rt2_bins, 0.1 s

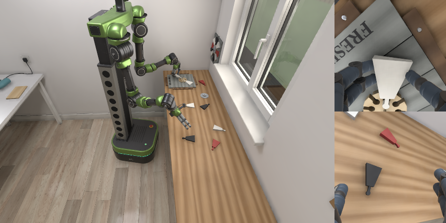R 548 -396 155, 66 -25 -71, 27 -81 53, 126, tips 0 -75 146, 12 74 147, -12 74 147. L 388 431 43, 0 -1 -100, 50 87 -1, 43, tips 0 32 145, 12 -30 147, -12 -26 147. Base. Camera 546 -1305 1092, -10 73 -67, 99 15 1

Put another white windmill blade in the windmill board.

0 128 128 128 128 128 128 0 128 128 128 128 128 128 128 128 128 128 128 127 129 128 128 198 128 128 128 128 128 128 128 128 128 128 128 128
